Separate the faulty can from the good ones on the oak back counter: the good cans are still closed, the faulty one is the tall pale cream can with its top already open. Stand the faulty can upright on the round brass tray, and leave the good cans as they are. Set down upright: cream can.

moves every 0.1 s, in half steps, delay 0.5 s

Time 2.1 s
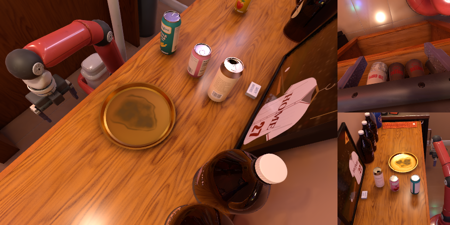C562 R420659331500600500558500582109e445636406

hold
R500494500
R500482500e500484500
R502466501e501466503
R501452503e500454500
R499446502e499456497
R500448500e497456496
R502452501e499456497
R500456500e500458500
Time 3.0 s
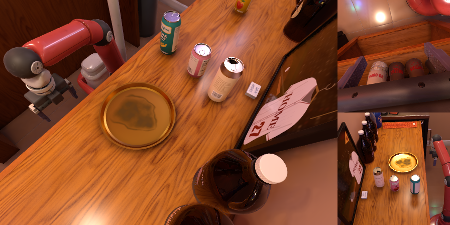C562 R420657331500600500558500582109e445635406

R500456500e500458500
R500458500e500456500
R501460503e503456504
R501470503e502456508
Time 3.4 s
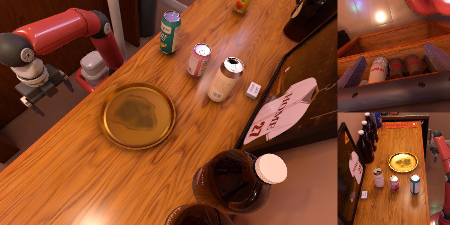C562 R420646331500600500558500582109e444626406

Re502472505
R500496500
hold
hold
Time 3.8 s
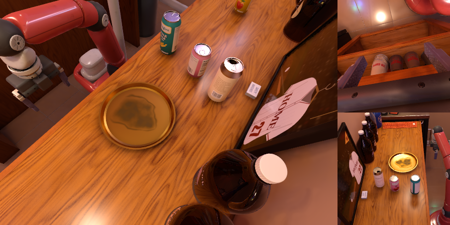C562 R420637331500600500558500582109e444617405

hold
R521488502496496495486
R545476501492490489500
R572464502487484482500
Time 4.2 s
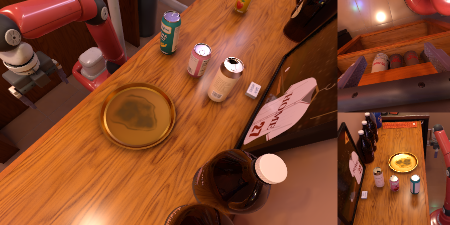C562 R420634331500600500558500582109e445611407

R586462501485480476500
R599460501485478474500
R606460500484478471500
R609464499485476469500
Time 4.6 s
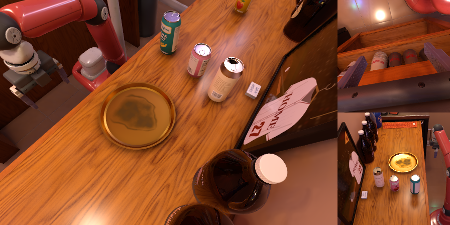C562 R421634331501600500557500582109e445611407

R609466499487476468500
R610470498490476468500
R610470498490476468500
R610474498492476468500
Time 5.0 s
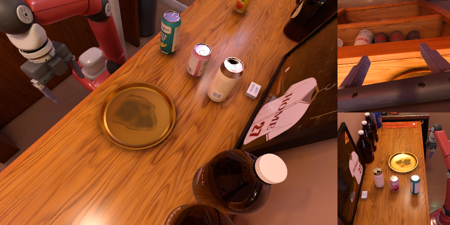C562 R441625332520598490544500590095e447611410

R612476499493476467500
R612478499496476466500
R609478499496476466500
R609478499497476467500
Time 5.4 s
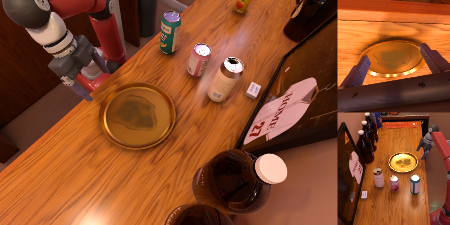C562 R464618331543590488528500596095e449610413

R608478501497476467500
R610478502500476466500
R608478501502476467500
R608476501502476467500
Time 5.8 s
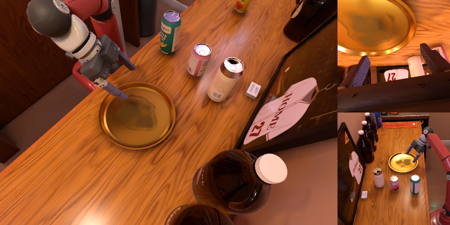C562 R487613331564577493511500599095e450610412

R606474502504476468500
R599474505505478469500
R588476504506480472500
R568480505505484478500
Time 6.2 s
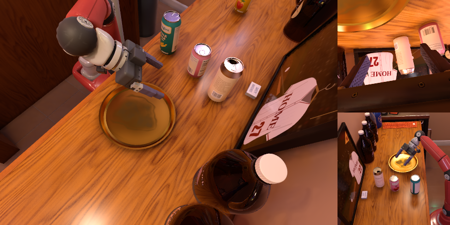C562 R507610332578562504495500600095e451611407

R546484502504488484500e505512464
R523490503501494489500e499506481
R506496501
hold
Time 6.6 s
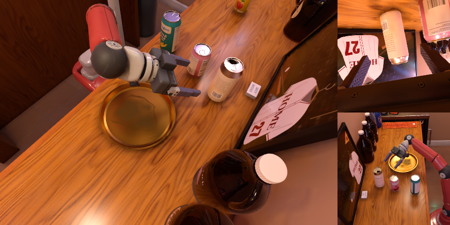C562 R529605332588543520478500598095e454613397

hold
hold
hold
hold
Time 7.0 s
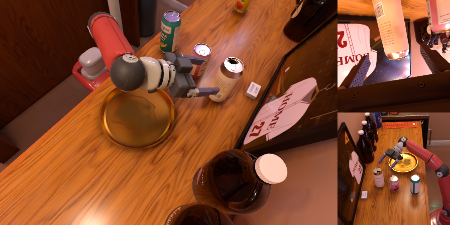C562 R540602333590531529469500595095e456616390

R498496504
hold
hold
hold
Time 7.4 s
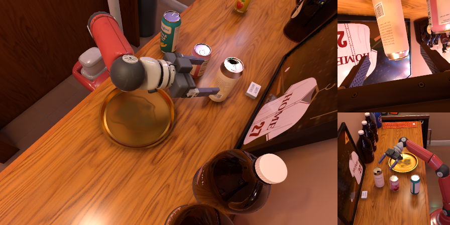C562 R540602333591531529469500595095e455616391

R514506508
R532512513
R554518522
R565522526
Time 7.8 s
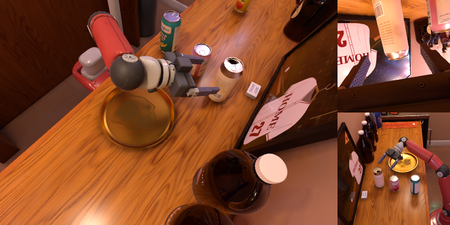C562 R540602333591531529469500595095e455616391

R572520527
R567516522
R551508518
R535504514
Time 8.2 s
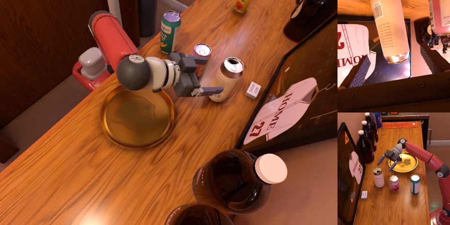C562 R545604335591531529469500595095e456615391

R517498507
R505498503
hold
R497498501500500500495
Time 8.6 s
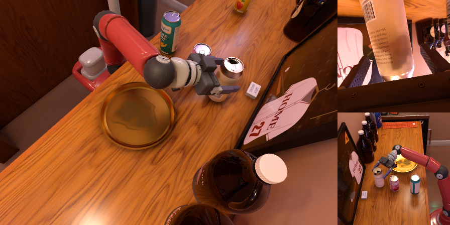C562 R559608340590531529469500595095e460615392

hold
R497500501500500500495
hold
R497498501500500500495
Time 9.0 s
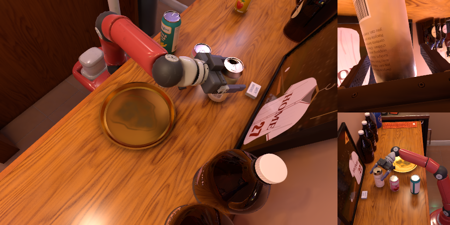C562 R563608341591531529469500595095e461616392

hold
R500498500500500500495
hold
R497498501500500500495
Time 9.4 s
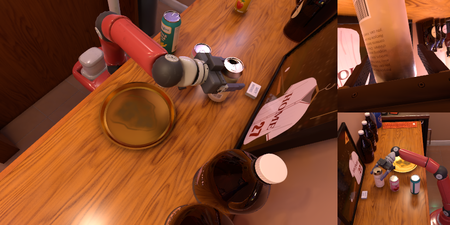C562 R563608341590531529469500595086e461616392

hold
R497498501500500500495
hold
R499500502500500500495
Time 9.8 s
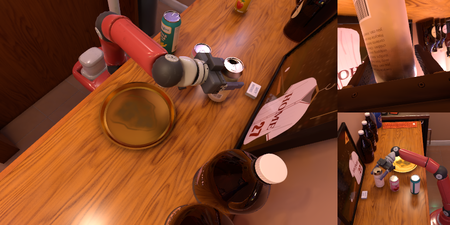C562 R563608341590531529469500595076e461616392

hold
R499496502500500500495
R499482502
R497466501
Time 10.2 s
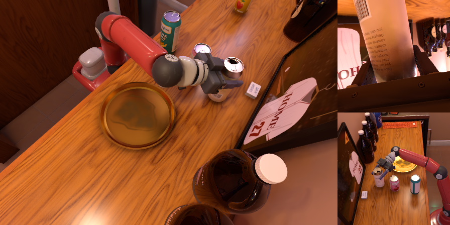C562 R563608341590531529469500595066e461616392

R496460503
R498464504
R499476502
hold
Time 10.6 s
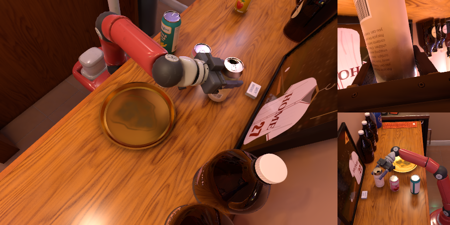C562 R563608341590532529469500595065e461616392

hold
hold
R480496496501504498500
R459494487500508500500
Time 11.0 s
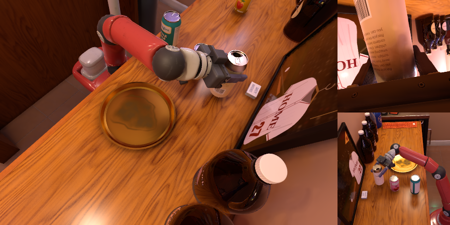C562 R563601341590532529469500595064e463617389

R434490478500514500500
R422490472500516500500
R410490465498518499500
R403490464500520500500
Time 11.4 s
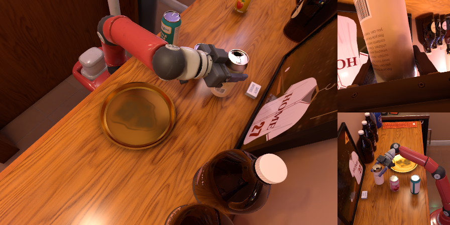C562 R563601341590531529469500595064e463617389

R399492464500522500500
R401494465500520500500
R402496463500520500500
R402500463500520500500
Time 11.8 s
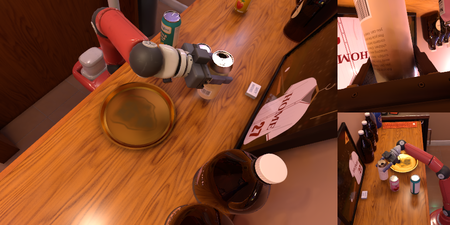C562 R549599336593531520479500598064e458614395

R399502464500522500500
R402506463500522500500
R409512467500520500500
R422520472500518500500
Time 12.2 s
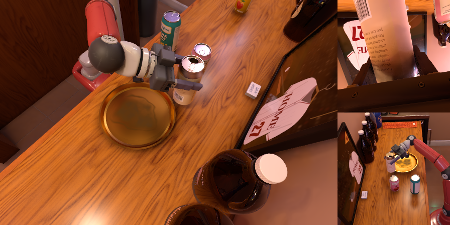C562 R529598328595531506494500600064e453612402

R444528481500512500500
R467530489499508502500
R488526498
R497518501
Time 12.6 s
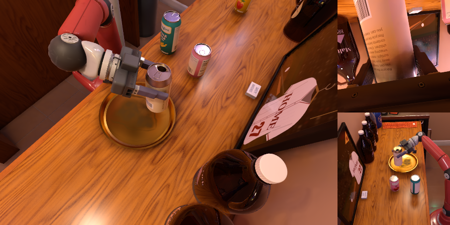C562 R511599321595531493508500600064e450611406

R499510502
R500506500
hold
hold
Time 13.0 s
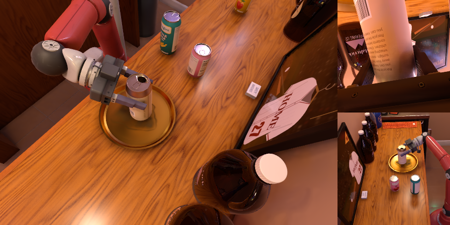C562 R498605316594531483518500598064e449611409

R499498502
hold
R499500502500500500540
R499500502500500500540
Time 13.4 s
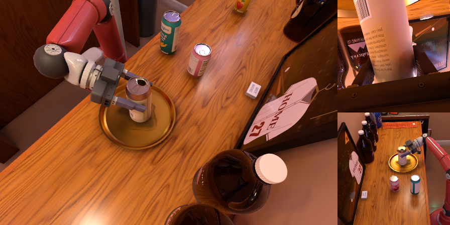C562 R498607316593531483518500598064e449611410

R499500502500500500540
R499498502500500500527
hold
hold
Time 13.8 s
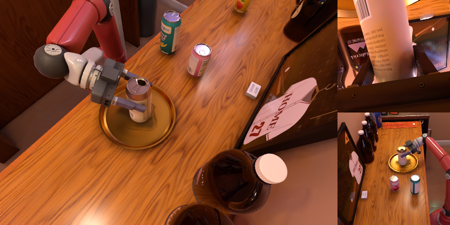C562 R498607316593531483518500598064e449611410

R497498501
R479496505
R459492510
R433484514
